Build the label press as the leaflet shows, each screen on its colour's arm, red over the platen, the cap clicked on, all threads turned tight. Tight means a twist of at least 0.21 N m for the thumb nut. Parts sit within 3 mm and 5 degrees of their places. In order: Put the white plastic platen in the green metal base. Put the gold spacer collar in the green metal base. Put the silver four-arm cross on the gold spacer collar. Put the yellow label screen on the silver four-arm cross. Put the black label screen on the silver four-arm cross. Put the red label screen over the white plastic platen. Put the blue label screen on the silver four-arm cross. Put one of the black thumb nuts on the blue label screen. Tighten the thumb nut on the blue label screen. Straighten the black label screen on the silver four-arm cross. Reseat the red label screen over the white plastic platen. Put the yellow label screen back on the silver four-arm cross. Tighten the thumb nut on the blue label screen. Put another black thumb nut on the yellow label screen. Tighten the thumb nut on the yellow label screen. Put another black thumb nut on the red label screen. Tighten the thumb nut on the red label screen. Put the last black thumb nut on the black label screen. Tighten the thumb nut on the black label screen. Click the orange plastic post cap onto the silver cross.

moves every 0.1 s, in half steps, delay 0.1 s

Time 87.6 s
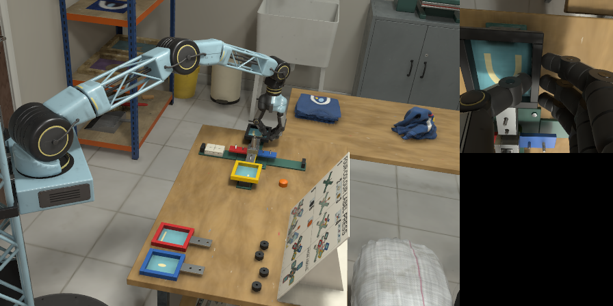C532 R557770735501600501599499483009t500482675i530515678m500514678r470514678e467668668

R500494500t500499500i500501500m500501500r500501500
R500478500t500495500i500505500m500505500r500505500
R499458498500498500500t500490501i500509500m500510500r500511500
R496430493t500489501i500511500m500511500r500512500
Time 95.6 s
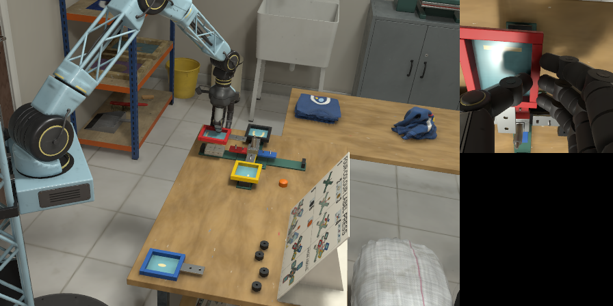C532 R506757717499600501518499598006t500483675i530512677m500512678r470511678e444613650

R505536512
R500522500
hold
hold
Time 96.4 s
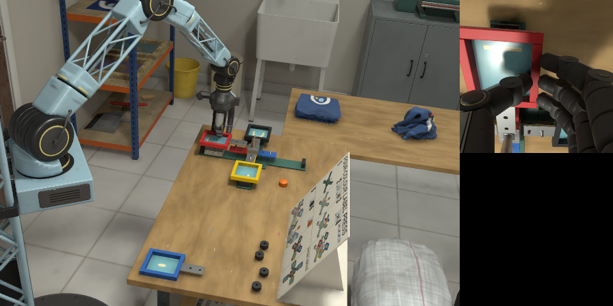C532 R507764720500600500517500599006t500483675i530512677m500512678r470511678e446619655

R499510498
R499510498
R499512498
R499514498
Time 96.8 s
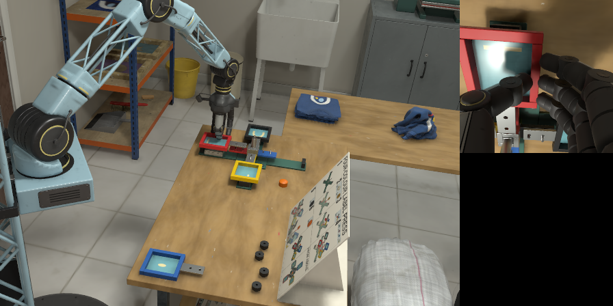C532 R506766720500600499516501599006t500483675i530512677m500512678r470511678e446621657

R500514497500498500500
R499514498
R500514500
R500508500
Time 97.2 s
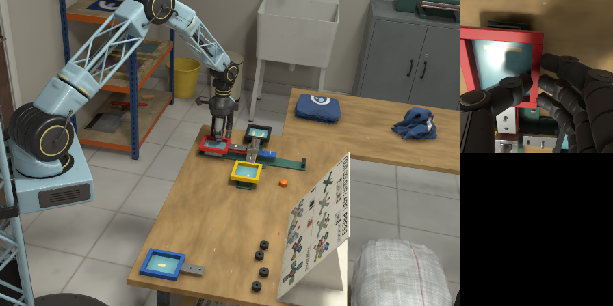C532 R506769719500600499516501599006t500483675i530512677m500512678r470511678e447623657

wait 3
Rt500522490i500489496m500487495r500487495
R500498500t500508497i500496498m500495498r500496498
Rt500499500i500501500m500501500r500501500
hold
R500498500i500501500m500501500
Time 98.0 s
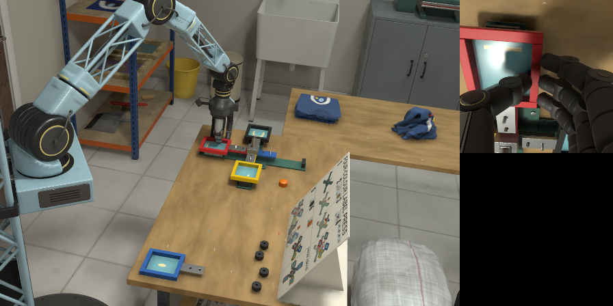C532 R506770719500600499516501599009t500481675i530514678m500513678r470513678e447623658

R500494500t500500499r500501500
R500478500t500498500i500503500m500503500r500503500e489488499
R499460496t500493500i500507500m500509500r500509500
R495440478t500489500i500511500m500512499r500513499
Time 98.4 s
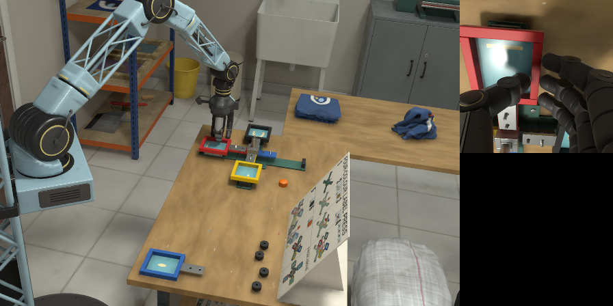C532 R506767720500600499515501599012t500480675i530516678m500515678r470515678e447622657

R491430452t500487500i500513500m500513500r500514500
R484438419t500487500i500513500m500513500r500513500
R479460392t500487500i500512500m500512500r500512500
R476480376t500488500i500512500m500512500r500511500
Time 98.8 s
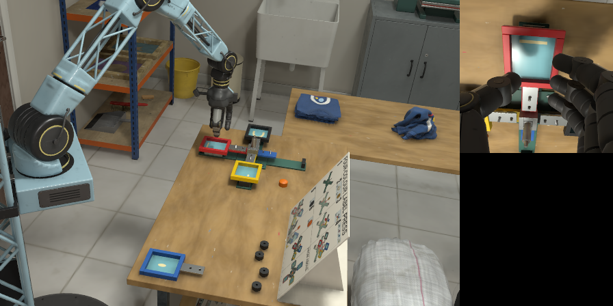C532 R504754707500600499515501599042t500466675i530530678m500531678r470531678e442611649

R475490372t500488500i500512500m500512500r500512500
R474498370498502501500t500488500i500512500m500512500r500512500
R475502372t500487500i500512500m500512500r500512500
R475504372t500487500i500512500m500511500r500512500
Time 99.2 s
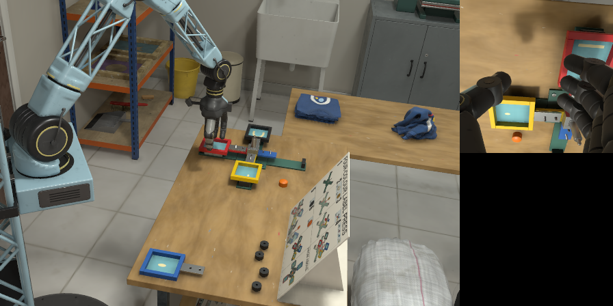C532 R498753681500600499516501599069t500452676i530545678m500545678r470545678e438599634

R474504373t500487500i500512500m500511500r500512500
R474504373500500500500t500488500i500511500m500511500r500511500
R474506373t500488500i500511500m500512500r500511500
R474506373498502501500t500488500i500511500m500512500r500511500e486476443
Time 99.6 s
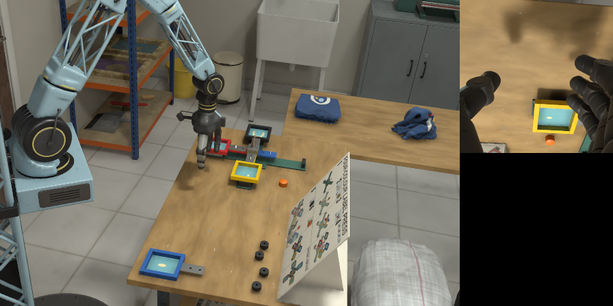C532 R493754654501600500516500599097t500438676i530559678m500558678r470559678e435592620

R474506373498502501500t500487500i500512500m500512500r500512500e487480448
R474508373t500490500i500509500m500509500r500509500e489482444
R474508370t500494500e493484443
R475508372t500499500e495486441
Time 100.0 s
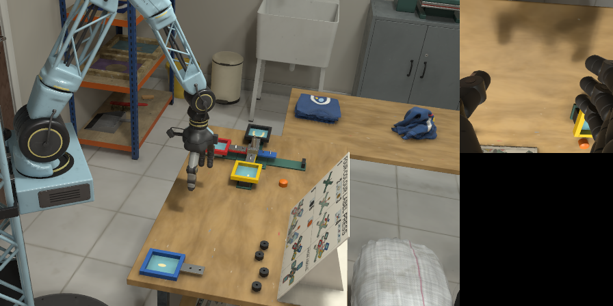C532 R488755627501600500517500599123t500425676i530571678m500572678r470571678e433587608

R474508373i500501500e496488443
R474510373498502501500e498492442
R474510373e498494442
R475510377e500496448
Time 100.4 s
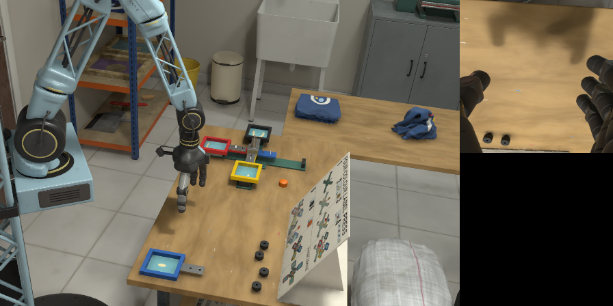C532 R482757600500600500517500598124t500425676i530573678m500573678r470572678e432584594

R477510383500500500500e501498449
R478512387e504500449
R479512392
R478512393
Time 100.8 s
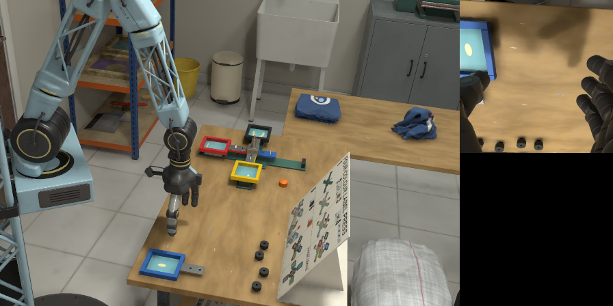C532 R478760576500600501517499598124t500425676i530573678m500573678r470572678e432584582

R478516396498502501500
R480520402
R483524415
R486526434
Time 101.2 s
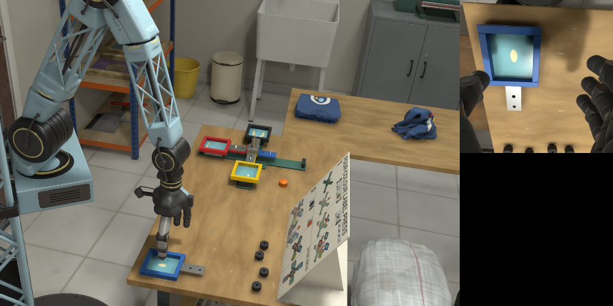C532 R473763555500600501518499598124t500425676i530573678m500573678r470572678e434586569

R491528455
R495524475
R498512491
hold
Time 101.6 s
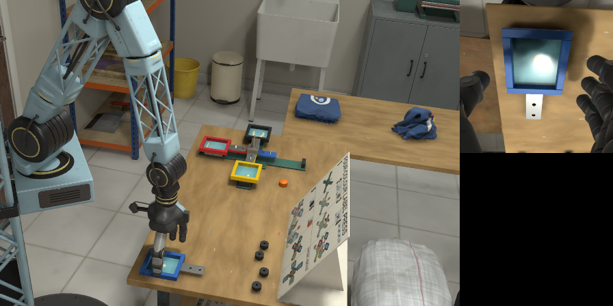C532 R471768546500600501518499598124t500425676i530573678m500573678r470572678e438589560

hold
R500500500
Rt500501500i500499500
R500510500t500505500i500496500m500496500r500496500
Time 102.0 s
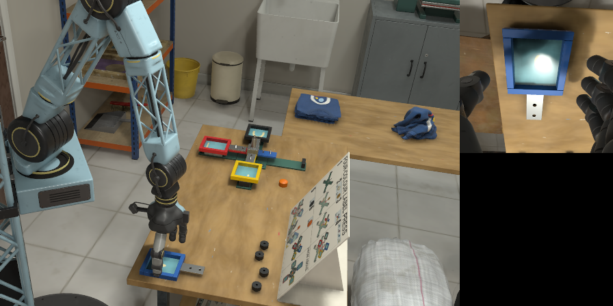C532 R471768546500600500518500598124t500425676i530573678m500573678r470572678e439589560

R501524502t500508500i500492500m500493500r500493500
R503534500500498500500t500511500i500490500m500490500r500490500
R501536502t500509500i500489500m500489500r500489500
R501528502t500507500i500489500m500489500r500489500
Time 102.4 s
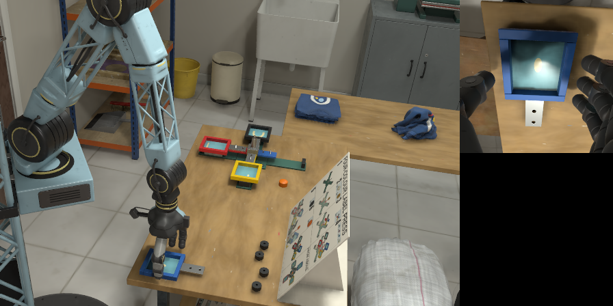C532 R472774546500600500517500598108t500433676i530564678m500565678r470564678e443592559

R500520500t500505500i500495500m500496500r500495500
R500510500t500506500i500495500m500496500r500495500
Rt500499500i500498500m500499500r500498500
R500502500t500512501i500491500m500491500r500491500
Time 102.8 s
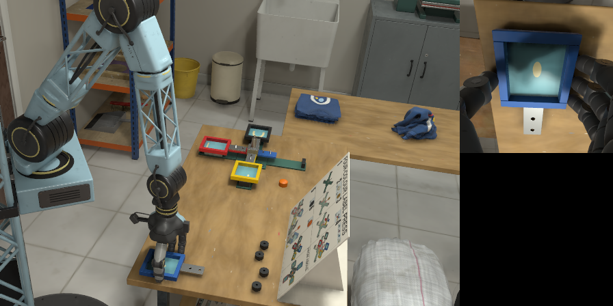C532 R472777546500600500517500598097t500437676i530557678m500558678r470557678e448595557

R500502500t500526499i500484499m500485499r500485499
Rt500533497i500482499m500483499r500483499
Rt500531497i500484499m500485499
Rt500532497i500480499m500481499r500481499
Rt500529497i500482499m500483499r500482499
Rt500526498i500483499m500484499r500484499
Rt500525498i500484499m500485499r500485499
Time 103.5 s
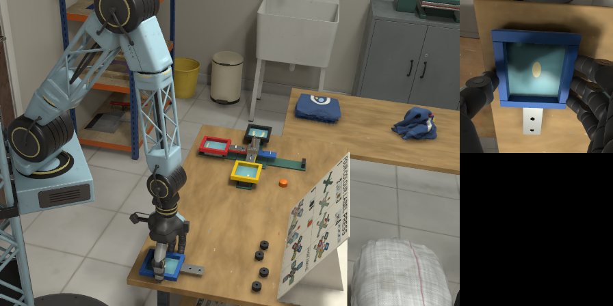C532 R472777546500600500517500598094t500438676i530555678m500555678r470555678e448596557

R500500500t500523498i500485499m500486499r500486499
R500484500t500522499i500486499m500487499
R503460503t500522499r500487499
R509434514500506500500t500521500i500487500m500488500r500488500
R518416527500512500500t500520500i500488500m500489500
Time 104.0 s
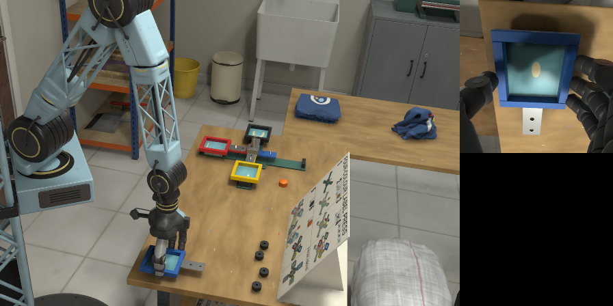C532 R472772547500600500518500598094t500437676i530555678m500555678r470555678e444593558

R532416547500522500500r500489500
R542428562500532500500e446468551
R551444572500538500500e465480542
R553460575500542500500
